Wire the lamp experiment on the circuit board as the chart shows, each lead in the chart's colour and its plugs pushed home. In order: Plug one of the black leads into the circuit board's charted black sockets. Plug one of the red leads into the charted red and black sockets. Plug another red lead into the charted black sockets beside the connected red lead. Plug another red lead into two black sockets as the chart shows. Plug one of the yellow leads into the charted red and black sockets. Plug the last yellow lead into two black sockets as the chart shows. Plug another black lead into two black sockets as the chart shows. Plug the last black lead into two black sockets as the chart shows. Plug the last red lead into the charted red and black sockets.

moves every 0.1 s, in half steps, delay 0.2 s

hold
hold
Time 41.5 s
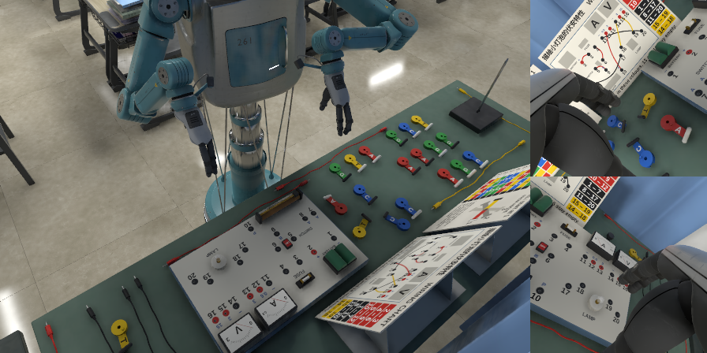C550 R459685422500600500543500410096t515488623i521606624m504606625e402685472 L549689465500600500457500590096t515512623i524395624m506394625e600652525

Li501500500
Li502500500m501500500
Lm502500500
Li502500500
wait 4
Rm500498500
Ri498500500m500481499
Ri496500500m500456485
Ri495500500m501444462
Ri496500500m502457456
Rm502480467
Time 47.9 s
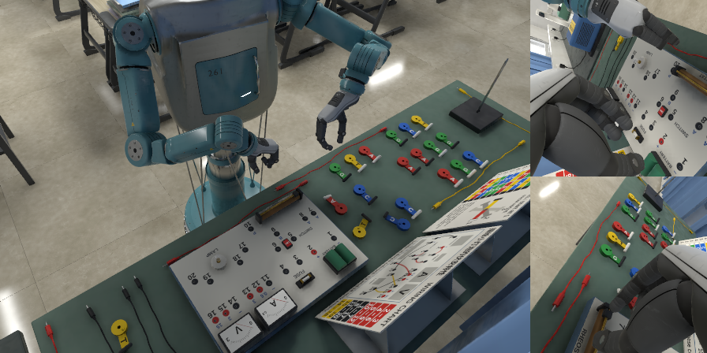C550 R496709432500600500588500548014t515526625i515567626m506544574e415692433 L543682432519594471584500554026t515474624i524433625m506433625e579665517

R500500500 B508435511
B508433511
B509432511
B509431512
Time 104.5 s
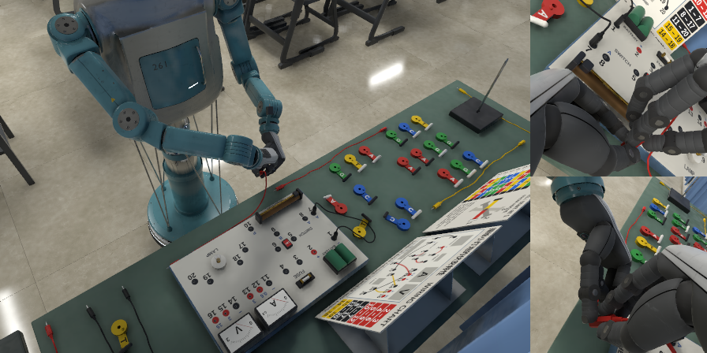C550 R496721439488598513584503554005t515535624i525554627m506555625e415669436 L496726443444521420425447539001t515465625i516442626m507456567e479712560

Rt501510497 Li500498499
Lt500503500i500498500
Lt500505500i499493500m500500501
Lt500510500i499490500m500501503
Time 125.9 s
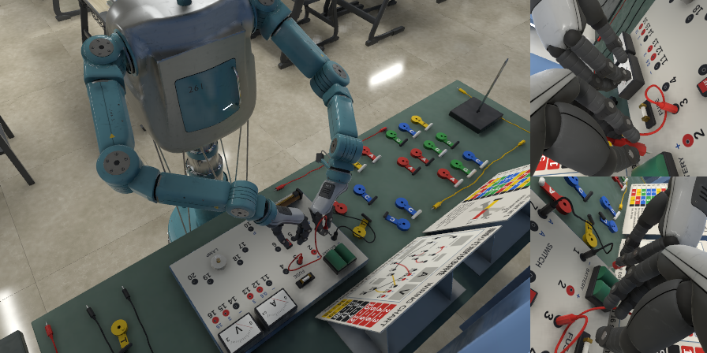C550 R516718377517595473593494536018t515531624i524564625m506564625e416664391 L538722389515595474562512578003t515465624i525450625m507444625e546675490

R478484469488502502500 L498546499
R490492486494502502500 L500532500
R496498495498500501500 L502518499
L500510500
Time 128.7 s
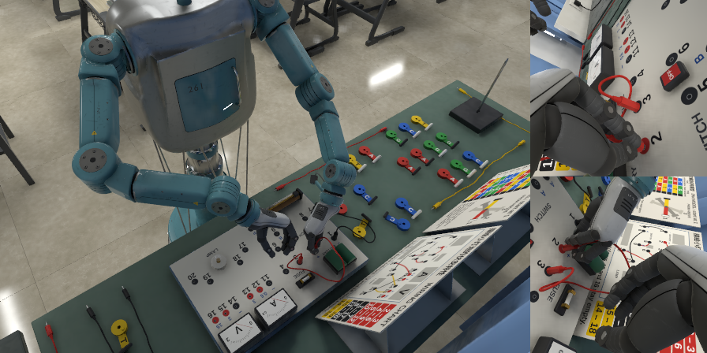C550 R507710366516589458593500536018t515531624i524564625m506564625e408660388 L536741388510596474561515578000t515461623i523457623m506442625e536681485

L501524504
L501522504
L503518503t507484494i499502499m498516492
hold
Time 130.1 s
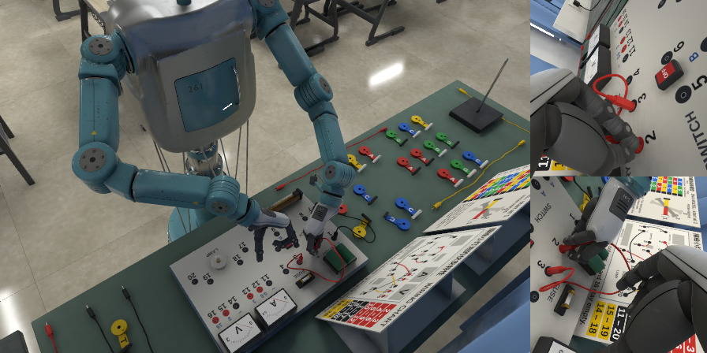C550 R507710366516589458593500536063t515494624i518601625m505543584e408660388 L536743388510596474561515578000t512460623i522457623m505441626e536682485

Lt504485493i499504498m502512494
Lm502511495
Lt504485494i498504498
Rt500511502i500494501 L497510503t504486495m500511495
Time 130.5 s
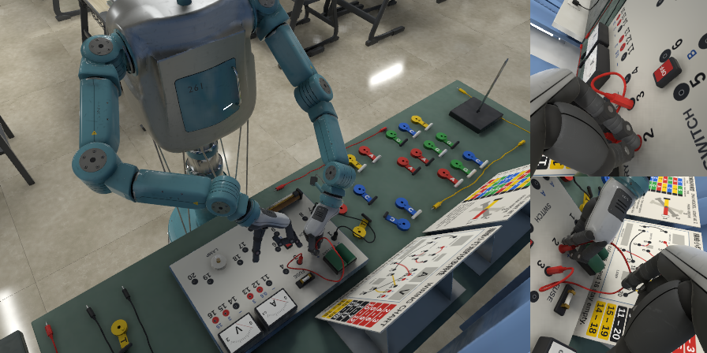C550 R507710366516589458593500536071t515488623i515604624m506544575e408660388 L536744388510596474561515578000t512459622i523457623m504443625e535682485

Rt500516502i500488501 L496504501500500500500t503495499i499496501m500505497
Rt500516501i500488500 L498498501t503506502i502485503m500498499
Rt500512500i500493499 L498496499t503511503i501482502m500496499
R496500501500502500500t500510500i500493499 L497494497t502513503i501481502m501497499
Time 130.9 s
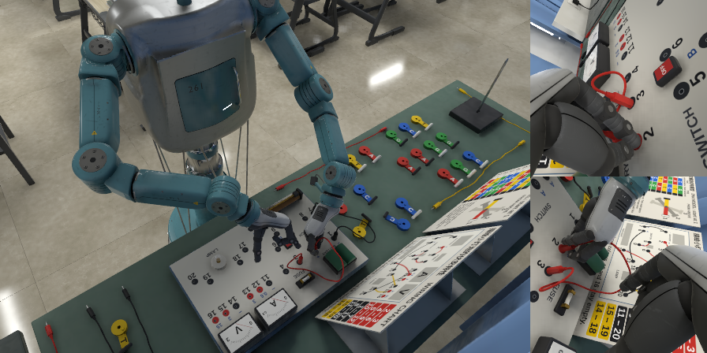C550 R507710366516589458593500536060t515496624i515597626m506544575e408660388 L536744388511596474561515578000t513459622i523456623m506441626e536682485

R489500499502508499500t500513500i500489500 Lt501508502i500483502m501499499
R478500496508520498500t500513500i500487500 L496488493t500503500i501480503m501502498
R465498494513534496500t500511500i500488500 L496484495i500479504m501504498
R454498493517544495500t500509500i500488500e455502497 L497478505i500493502
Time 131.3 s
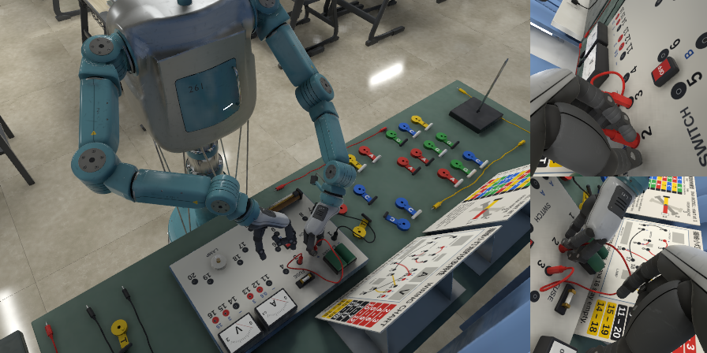C550 R506710366515589458594500533039t515511625i515585625m506544575e407660388 L536744389511596475561514578014t515470625i523448622m506433627e536682486

R446496496519552494500t500504500i500493500e451504498 L495458512i500503500m500501500e532490522
R442496495519554494500t501503499i501494499m500500499 L495436518i501507500
R441496491521556494500t500499500i500499500 L494418527500502500500i500506499
R441496491521556494500t500500499i500499500 L493406540499504498500i500503500
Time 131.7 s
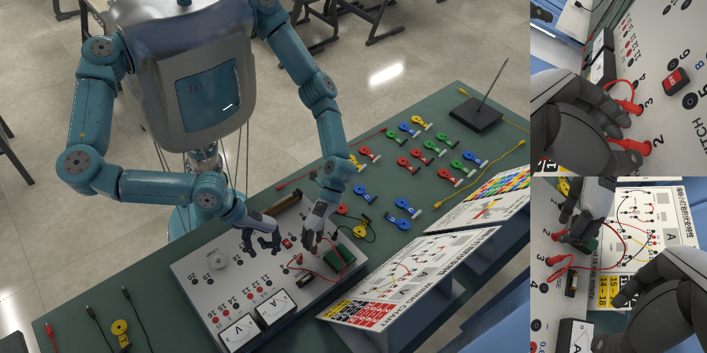C550 R497710365507594465600494502020t515523625i515571625m506543575e398661387 L535738389511596474561514578021t515470624i523431626m507437625e540681488

R439496494521556494500t501508499i501492499m500500499 L499402552501506496500
R439496494521556494500t500501500i500499500m500500501 L507404563502508493500
R439498492522556495500t500501500i500498500m500500501 L512406572503510491500
R441498491520554496500t500508498i500492498m500500498 L513408577503512491500
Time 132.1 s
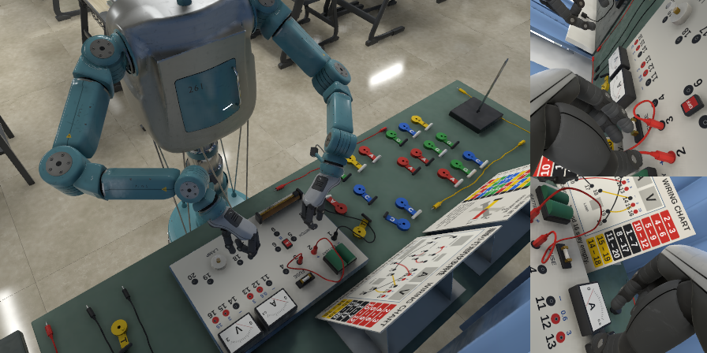C550 R483709364500598479592492461017t515524624i516569625m506543574e388663389 L534718398512596473563513576018t515470624i524436625m507437625e551676498

R446498494517550495500t499500500i499500500m500501500 L516410579503514491500
R456496495515540495500t500506499i500494499m500500499e476492503 L515412575505512490500
R470498497511526496500t499496501i499505501m500500502e484490501 L514416571505512488500
R482500497506516498500t500497501 L512432559503510491500
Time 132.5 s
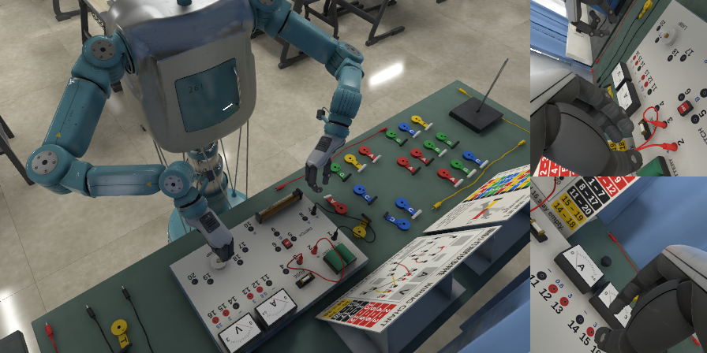C550 R470708363499600494568497427008t516530623i516562624m506543573e381663390 L537698414518595473570507571018t515470624i524436625m507437625e561668510

L509454541503508495500
L507472523
hold
hold
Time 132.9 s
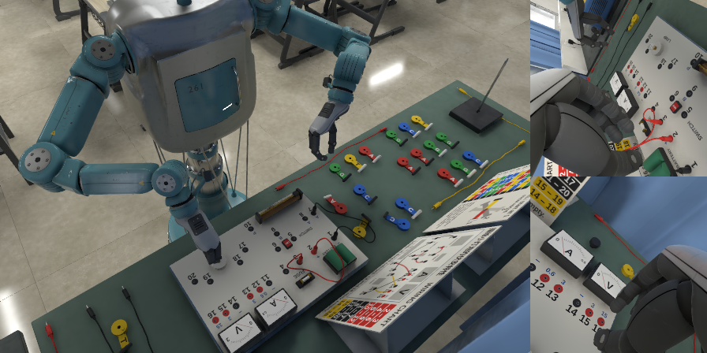C550 R466708363500600500557500418013t515527624i515566625m506544575e378662390 L540684427522594474575501566018t515470624i524436625m507437625e566660518

hold
L500500500 B499502500
B495507500
B491515500
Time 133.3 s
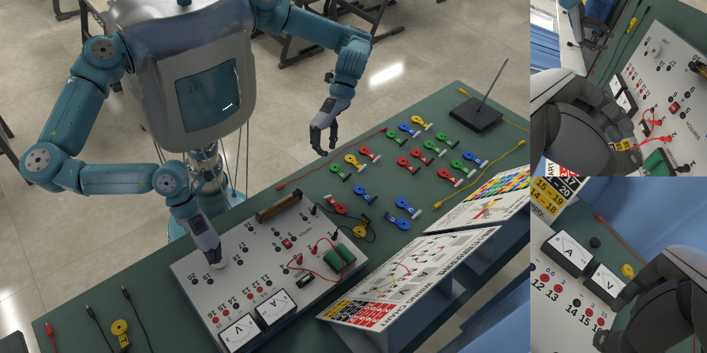C550 R466708363500600500557500418014t515526624i515566625m506544575e378662390 L540682428522594474575500566018t515470624i524436625m507437625e566660519

B486525501
B482533501
B478540501
B475545501
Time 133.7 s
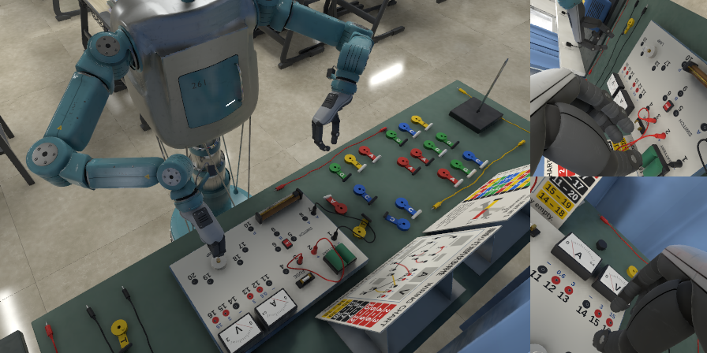C550 R469708369500600500558500418014t515526624i515567625m506544575e382662397 L543682434522594474575500566018t515470624i524436625m507437625e569660526

B472550501
B470554501
R501498502 L501500502 B468556501
B468556501
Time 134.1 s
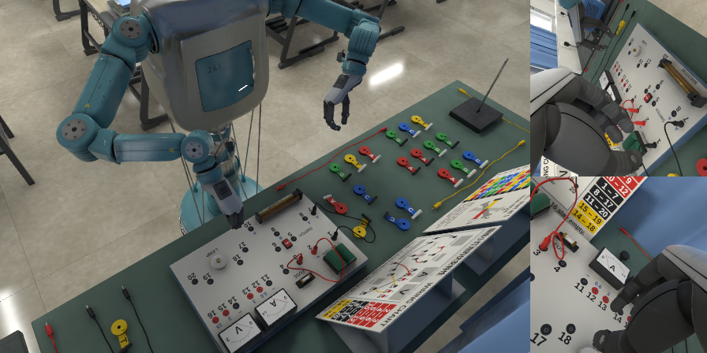C550 R479708390500600500558500418014t515526624i515567625m506544575e391662418 L553682456522594474575500566018t515470624i524436625m507437625e578660547

B468556501
B469555502
B471552502
B474547501
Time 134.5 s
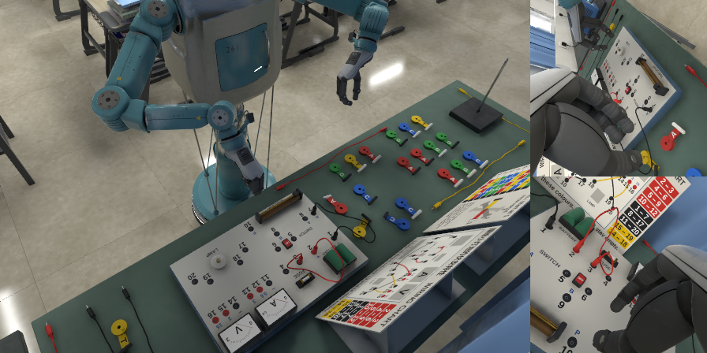C550 R491708417500600500558500419014t515526624i515567625m506544575e404662444 L565682483522594474575500566018t515470624i524436625m507437625e590660574

B477542500
B480536501
B484528501
B489520500
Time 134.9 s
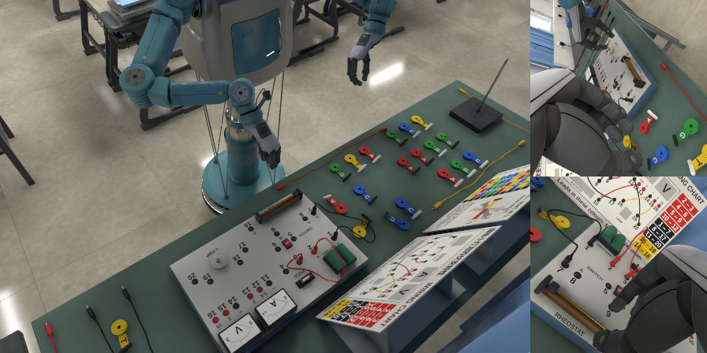C550 R502708440500600500558500419014t515526624i515567625m506544575e414662467 L575682506522594474575500566018t515470624i524436625m507437625e600660597

B493512500
hold
hold
hold
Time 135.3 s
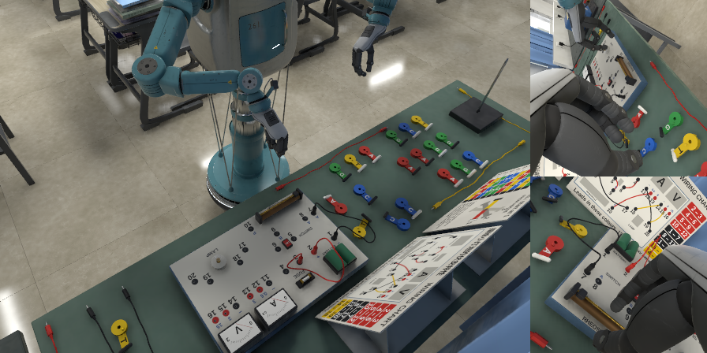C550 R507708451500600500559500419014t515526624i515567625m506544575e419662477 L580682517522594474575501567018t515470624i524436625m507437625e605660608

hold
hold
hold
hold
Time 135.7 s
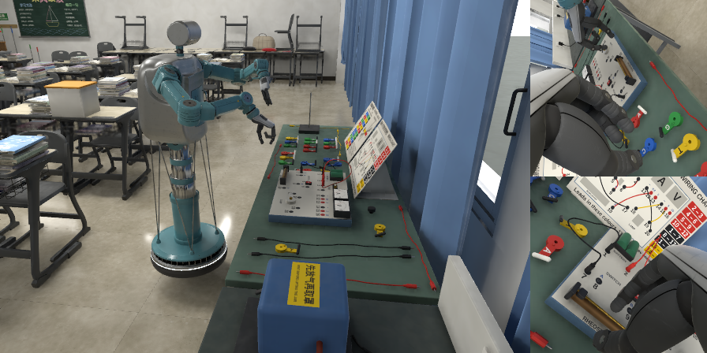C523 R503638688500600500599500485014t515526624i515567625m506544575e422592645 L507612787534594498505500600018t515470624i524436625m507437625e460589868

R501516498t500501500
R502536496t500502500
R502568492500502500500t500509498i501493498m500500498
R504596488500504500500t500501500i500499500m500500499
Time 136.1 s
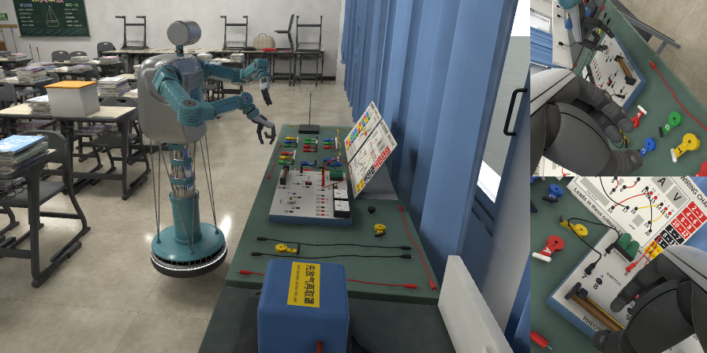C523 R503639688500600500599500485014t515526624i515567625m506544575e422592645 L507612787534594498505500600018t515470624i524436625m507437625e460589869

R504612488500504500500t500507499i501494499m500500498
R503614490t500498501i500503501m500500501
R501602494500502500500t500502500i500499500e499536520
R500584496t501508498i501493498m500500498e501528519
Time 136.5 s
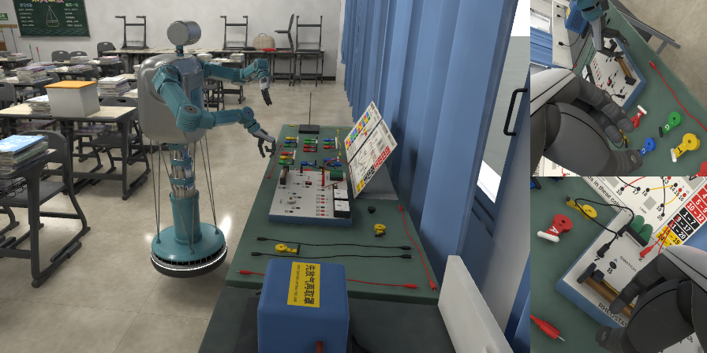C523 R504658686500600500598500483008t515531624i515563624m507544573e420600648 L507612787534594498505500600018t515470624i524436625m507437625e460589869

R499558497t500501500i500501500m499500500
R498536499t500496501i499502501m500500501
R500516500
Rm500500501
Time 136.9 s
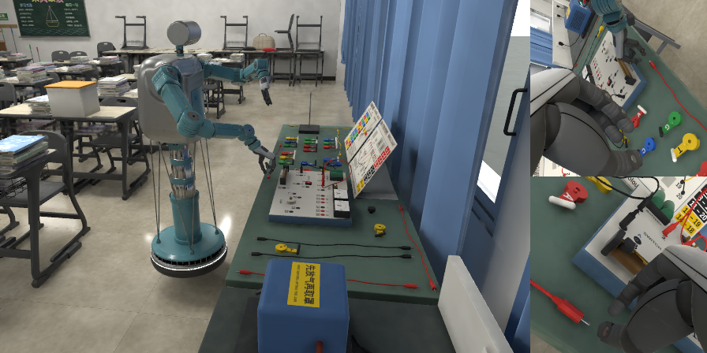C523 R504676685499600500598501482000t516536623i516559623m506544572e420607652 L507612787534594498505500600018t515470624i524436625m507437625e460589869

hold
hold
R502506513
R506512523
